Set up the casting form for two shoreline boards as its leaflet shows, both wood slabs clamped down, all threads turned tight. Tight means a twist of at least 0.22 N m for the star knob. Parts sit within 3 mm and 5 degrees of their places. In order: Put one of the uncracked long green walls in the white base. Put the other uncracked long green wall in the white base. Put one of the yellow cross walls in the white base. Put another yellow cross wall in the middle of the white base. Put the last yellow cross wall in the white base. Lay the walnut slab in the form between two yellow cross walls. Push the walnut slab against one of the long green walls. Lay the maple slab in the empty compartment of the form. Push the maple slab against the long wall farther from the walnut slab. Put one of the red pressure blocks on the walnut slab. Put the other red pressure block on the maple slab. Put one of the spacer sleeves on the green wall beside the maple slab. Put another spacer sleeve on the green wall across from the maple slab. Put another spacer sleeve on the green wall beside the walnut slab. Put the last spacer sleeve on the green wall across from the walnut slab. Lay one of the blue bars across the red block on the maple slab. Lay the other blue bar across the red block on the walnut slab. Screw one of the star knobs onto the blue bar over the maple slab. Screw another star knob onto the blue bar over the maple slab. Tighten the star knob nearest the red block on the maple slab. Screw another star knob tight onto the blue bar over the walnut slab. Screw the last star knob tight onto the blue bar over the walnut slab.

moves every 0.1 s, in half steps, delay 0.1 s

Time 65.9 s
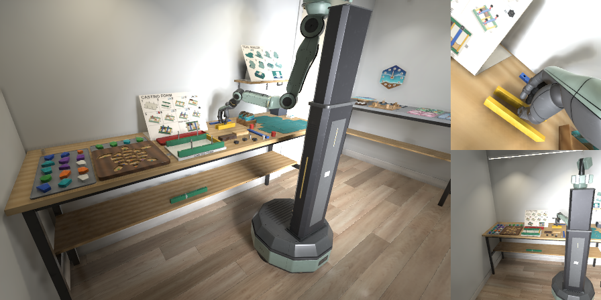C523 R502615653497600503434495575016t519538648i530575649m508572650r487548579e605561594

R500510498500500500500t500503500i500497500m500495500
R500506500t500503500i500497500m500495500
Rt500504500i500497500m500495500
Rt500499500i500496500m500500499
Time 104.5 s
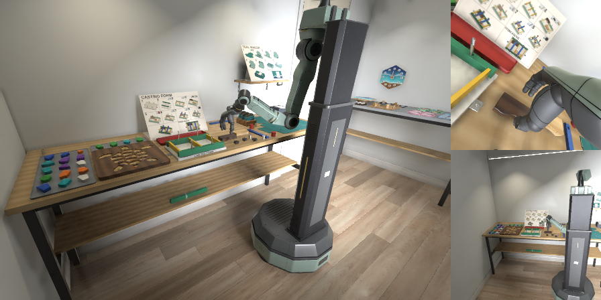C523 R509609586498600503444496583064t519514648i530597650m508598649r487548579e607589581

R500504500
hold
hold
hold
R500514500t500505500i500497500m500497500
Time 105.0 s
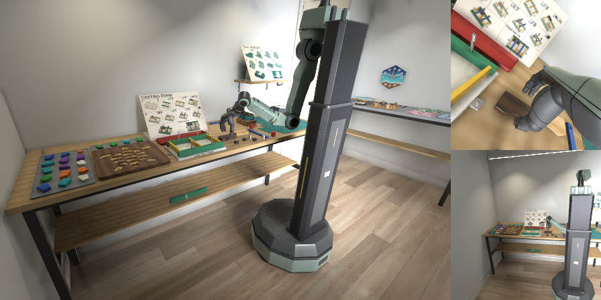C523 R509610586498600503444496583064t519514648i530597650m508598649r487548579e607589581

R500526500t500506500i500495500m500496500
R502528500t500506500m500496500
R502524500t500504500i500495500m500496500
R500518500t500504500i500495500m500496500
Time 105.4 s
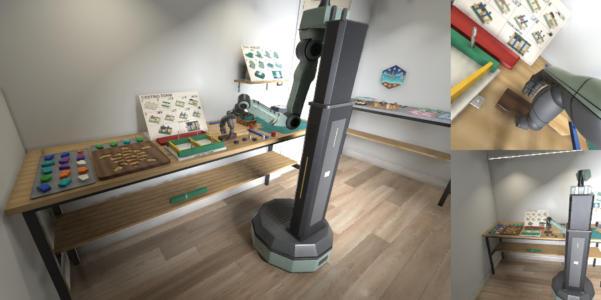C523 R509615586498600503444496582056t520519648i530593650m508595649r487548579e609590582

R500514500m500496500
R500510500t500503500i500496500m500496500
R500506500t500503500i500496500m500496500
Rt500503500i500496500m500496500
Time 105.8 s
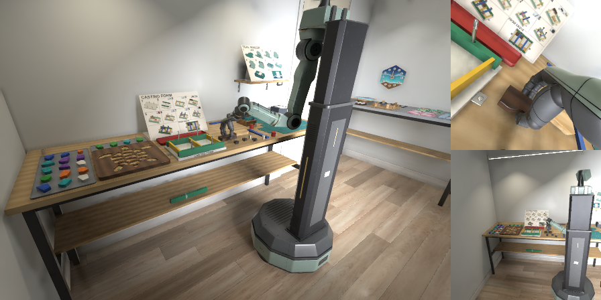C523 R509618586498600503444496582046t520523648i530588650m508589649r487548579e610590582

Rt500504500i500496500m500496500
Rt500499500i500501500m500496500
R500496500m500496500
R500482498t501510498i500495499m500497499r500500499
